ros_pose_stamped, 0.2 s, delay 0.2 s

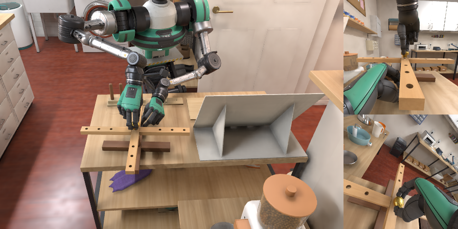R 593 -332 128, -1 1 -100, 81 -59 -1, 24, tips 15 28 124, 24 66 125, 7 68 125, -10 43 56, -22 42 51. L 505 -281 35, 26 -73 -63, -89 6 -44, 3, tips 16 -39 124, 24 -57 126, 6 -57 125, -10 -40 66, -22 -39 60. Base. Camera 1340 -564 757, -71 36 -61, 43 90 3
right_pose: {position: {x: 0.5932, y: -0.3317, z: 0.1280}, orientation: {x: -0.892, y: -0.453, z: 0.003, w: 0.005}}
right_gripper: {position: 0.0244}
right_thumb: {thumb_x: 0.0145, thumb_y: 0.0276, thumb_z: 0.1240}
right_index: {index_x: 0.0236, index_y: 0.0660, index_z: 0.1253}
right_middle: {middle_x: 0.0067, middle_y: 0.0680, middle_z: 0.1248}
right_ring: {ring_x: -0.0102, ring_y: 0.0425, ring_z: 0.0558}
right_little: {little_x: -0.0220, little_y: 0.0420, little_z: 0.0510}
left_pose: {position: {x: 0.5046, y: -0.2808, z: 0.0354}, orientation: {x: 0.550, y: -0.716, z: 0.409, w: 0.131}}
left_gripper: {position: 0.0029}
left_thumb: {thumb_x: 0.0162, thumb_y: -0.0391, thumb_z: 0.1237}
left_index: {index_x: 0.0238, index_y: -0.0569, index_z: 0.1257}
left_middle: {middle_x: 0.0064, middle_y: -0.0571, middle_z: 0.1254}
left_ring: {ring_x: -0.0102, ring_y: -0.0404, ring_z: 0.0656}
left_little: {little_x: -0.0217, little_y: -0.0393, little_z: 0.0598}
base: {forward: 0.0000, left: 0.0000, turn_left: 0.000}

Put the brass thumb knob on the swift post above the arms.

right_pose: {position: {x: 0.5955, y: -0.3320, z: 0.1274}, orientation: {x: -0.999, y: -0.045, z: 0.006, w: 0.001}}
right_gripper: {position: 0.0099}
right_thumb: {thumb_x: 0.0164, thumb_y: 0.0418, thumb_z: 0.1202}
right_index: {index_x: 0.0225, index_y: 0.0589, index_z: 0.1234}
right_middle: {middle_x: 0.0063, middle_y: 0.0611, middle_z: 0.1231}
right_ring: {ring_x: -0.0106, ring_y: 0.0421, ring_z: 0.0563}
right_little: {little_x: -0.0216, little_y: 0.0419, little_z: 0.0510}
left_pose: {position: {x: 0.5052, y: -0.2797, z: 0.0305}, orientation: {x: 0.552, y: -0.717, z: 0.406, w: 0.130}}
left_gripper: {position: 0.0137}
left_thumb: {thumb_x: 0.0081, thumb_y: -0.0276, thumb_z: 0.1259}
left_index: {index_x: 0.0238, index_y: -0.0572, index_z: 0.1256}
left_middle: {middle_x: 0.0064, middle_y: -0.0574, middle_z: 0.1257}
left_ring: {ring_x: -0.0103, ring_y: -0.0403, ring_z: 0.0656}
left_little: {little_x: -0.0210, little_y: -0.0391, little_z: 0.0590}
